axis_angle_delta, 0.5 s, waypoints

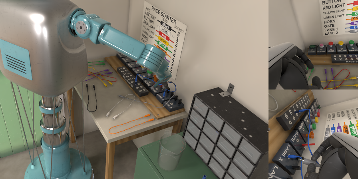R 405 -508 163, 41 -33 -85, 69 73 5, 1, tips 17 35 107, 18 56 108, 7 45 63. L 382 113 297, -4 -50 -86, -100 8 -1, 12, tips 17 -28 107, 17 -66 108, 6 -44 74. Base. Camera -804 -879 994, 74 35 -58, 48 -87 9

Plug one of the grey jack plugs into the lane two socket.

right position: 2.0 -4.1 -1.7; rotation: -0.61 -0.78 0.15 19.6; gripper: 0.0; thumb: 0.1 0.7 -0.3; index: 0.1 -0.7 -0.4; middle: 0.0 0.0 0.0
left position: 0.0 0.0 0.0; gripper: 1.2; thumb: 0.0 0.0 0.0; index: 0.0 -0.1 0.1; middle: 0.0 -0.1 0.0
base: 0.0 0.0 0.0
